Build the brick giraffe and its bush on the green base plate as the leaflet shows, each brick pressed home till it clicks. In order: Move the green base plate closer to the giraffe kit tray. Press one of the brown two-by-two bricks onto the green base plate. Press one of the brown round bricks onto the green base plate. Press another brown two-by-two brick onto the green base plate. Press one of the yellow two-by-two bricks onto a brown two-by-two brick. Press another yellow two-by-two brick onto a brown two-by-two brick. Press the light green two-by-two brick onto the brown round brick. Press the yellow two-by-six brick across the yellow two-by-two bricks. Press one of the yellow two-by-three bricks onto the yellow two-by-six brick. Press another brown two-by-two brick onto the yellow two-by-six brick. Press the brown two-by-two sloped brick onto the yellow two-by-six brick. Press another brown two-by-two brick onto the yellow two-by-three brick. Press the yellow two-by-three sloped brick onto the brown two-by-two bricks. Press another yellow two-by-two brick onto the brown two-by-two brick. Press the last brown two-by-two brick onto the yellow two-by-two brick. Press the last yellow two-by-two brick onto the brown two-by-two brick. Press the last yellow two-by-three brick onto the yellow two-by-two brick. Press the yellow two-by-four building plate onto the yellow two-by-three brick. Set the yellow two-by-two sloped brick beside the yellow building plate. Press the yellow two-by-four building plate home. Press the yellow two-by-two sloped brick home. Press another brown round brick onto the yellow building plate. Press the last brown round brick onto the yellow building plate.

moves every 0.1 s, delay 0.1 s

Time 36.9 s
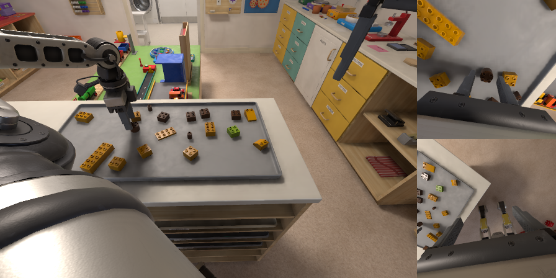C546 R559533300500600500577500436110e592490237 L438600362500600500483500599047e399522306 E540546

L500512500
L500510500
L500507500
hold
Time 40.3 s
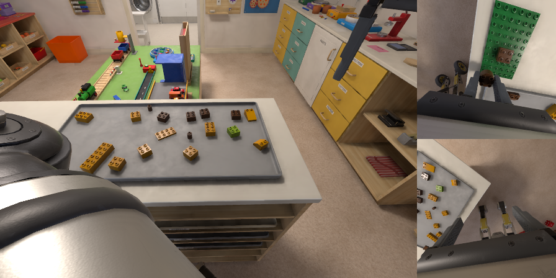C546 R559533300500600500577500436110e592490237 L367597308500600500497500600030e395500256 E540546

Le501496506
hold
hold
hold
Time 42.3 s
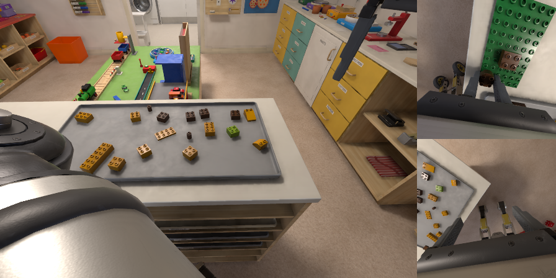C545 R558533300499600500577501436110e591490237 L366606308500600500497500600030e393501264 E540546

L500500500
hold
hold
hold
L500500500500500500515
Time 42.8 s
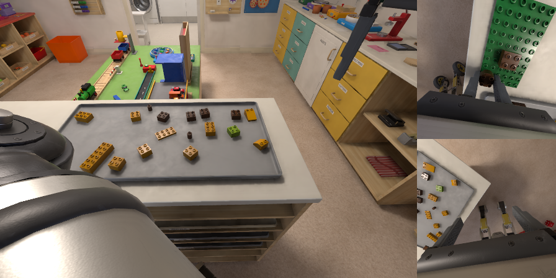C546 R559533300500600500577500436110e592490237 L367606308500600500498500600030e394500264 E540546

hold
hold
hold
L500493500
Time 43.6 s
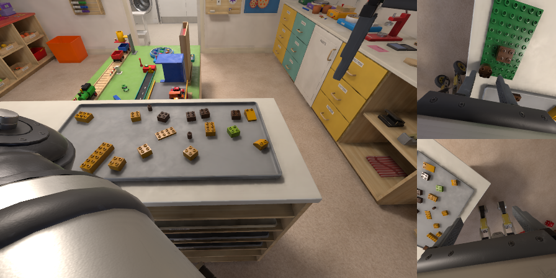C545 R559533300500600500577500436110e592490237 L369598310500600500499500600045e396497262 E540546

L540496528500504500500
L542500530500505500500
L542500530500505500500
L542500530500505500500
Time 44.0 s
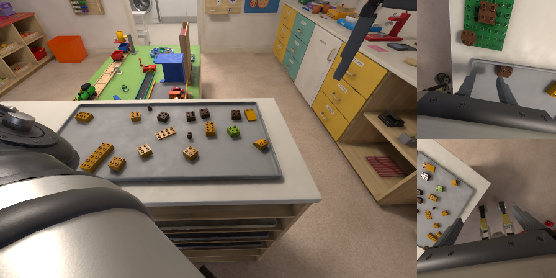C546 R558533300500600500577500436110e592490237 L387596322499600500506500600045e399491271 E540546

L543500530500505499500
L543501530500505499500
L543501530500505500500
L543500530500505500503
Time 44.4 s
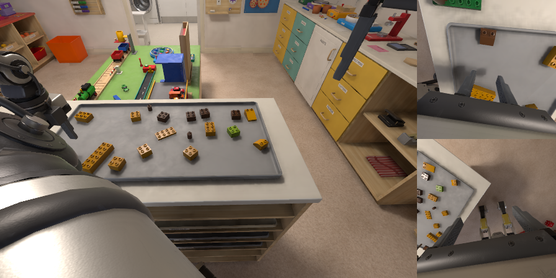C546 R558533300500600500577500436110e592490237 L405596336500600500513500599045e402490283 E540546

L542500530501505500500
L542500531501505500500e502516527
L542500531500505499500e501520527
L542501530500505499500
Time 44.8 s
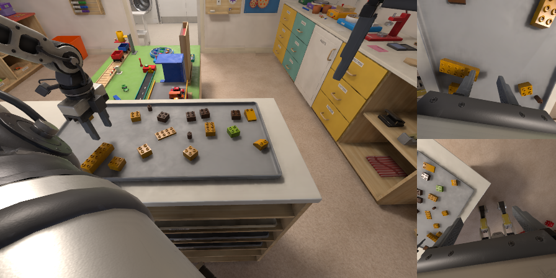C546 R558533300500600500577500436110e592490237 L424596349499600500521500598048e404495296 E540546

L542501530500506500500
L543500531501506500500
L544500531501505500500
L539500527501505500500
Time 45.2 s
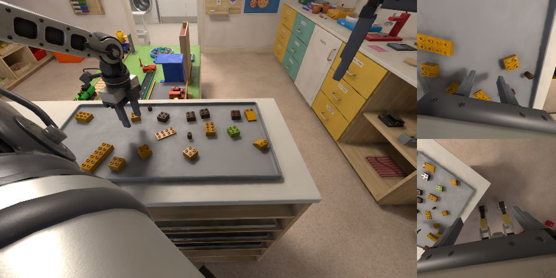C546 R558533300500600500577500436110e592490237 L443597363499600500529500596048e405507309 E540546

L530500522501504499500
L524499518501503499500
L521501516e513574511
L519506514500502500500e520554511
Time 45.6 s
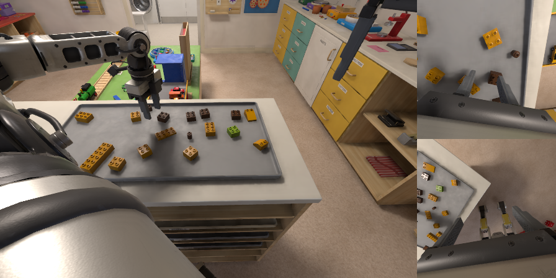C546 R559533300500600500577500436110e592490237 L455597372500600500534500594048e407533317 E540546

L518507511e520533510
L510505506
hold
hold
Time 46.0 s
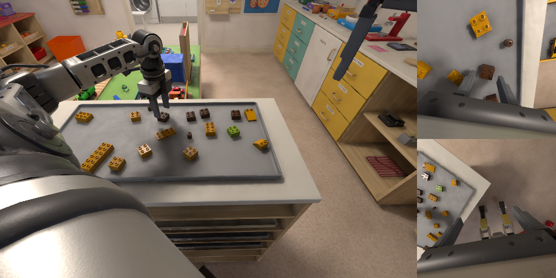C546 R559533300500600500577500436110e592490237 L461599376500600500535500593048e414550321 E540546

L500501500
L500507500
L500514500500501500500
L499516500
L499514500
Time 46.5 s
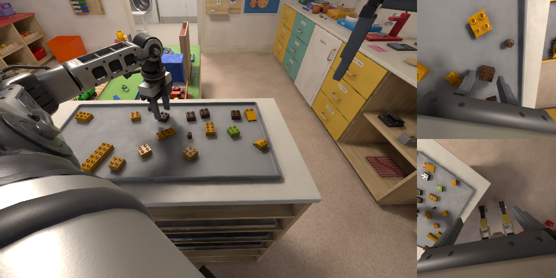C546 R559533300500600500577500436110e592490237 L461602376500600500536500593048e414551321 E540546

L500508500
hold
hold
L500499500500500500460
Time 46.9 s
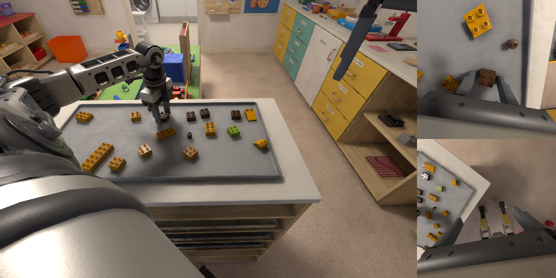C546 R559533300500600500577500436110e592490237 L461606376500600500536500593048e414552321 E540546

L500500500500500500460
L500500500500500500469
hold
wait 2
L500487500
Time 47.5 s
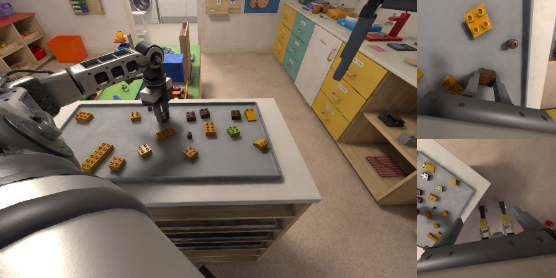C546 R558533300500600500577500436110e592490237 L461606376500600500536500593030e414552321 E540546

L498475499
L489477495500499500500
L479487490500498500500
L476491488
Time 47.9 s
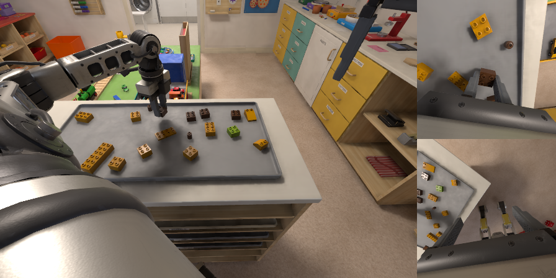C546 R558533300500600500577500436110e592490237 L459599375500600500536500593030e412547320 E540546

L474493486500498499500e489418488
L468496483499497499500e497422484
L460498482500496500500e499441480
L455499479500495500500
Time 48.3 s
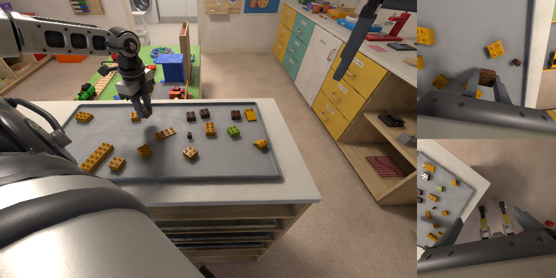C546 R558533300500600500577500436110e592490237 L447596369500600500533500594030e406516314 E540546

L452499477500495500500
L450499476500495500500
L450500476499495500500
L450500476499496500500
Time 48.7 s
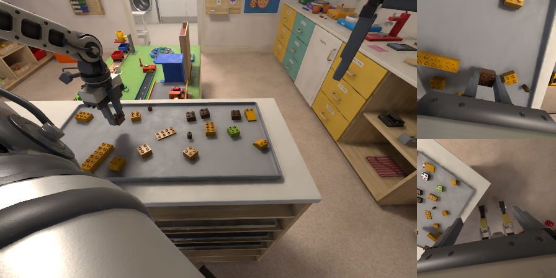C546 R559533300500600500577500436110e592490237 L426595359501600501526499597030e404500303 E540546

L451500475499496501500
L451500475500495501500
L451500476500495500500
L450499476499496500500
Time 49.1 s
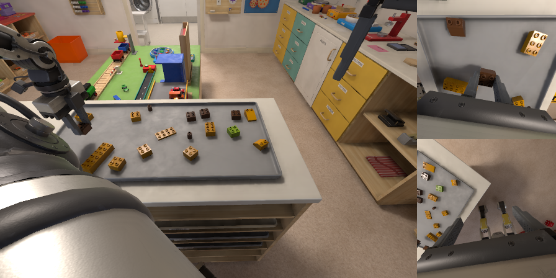C546 R559533300500600500577500436110e592490237 L405595348500600501519499598030e402495292 E540546

L451499476499496501500
L451499476500495501500
L451500476500495500500
L451500476500495500500
